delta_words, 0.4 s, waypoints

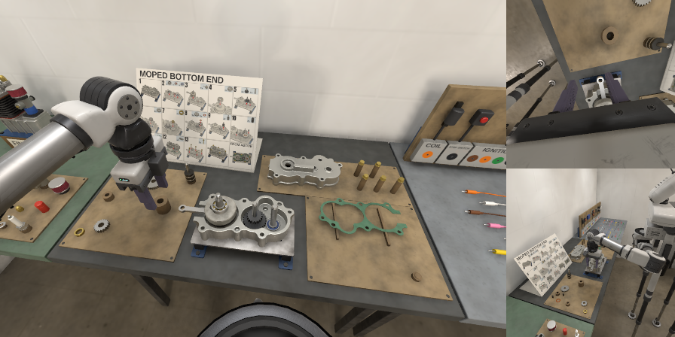R -214 402 321, 0 100 0, 13 0 99, 52. Base. Camera 1388, 0 71 70, 100 0 0

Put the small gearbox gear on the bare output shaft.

R left 159 down 53 away 10
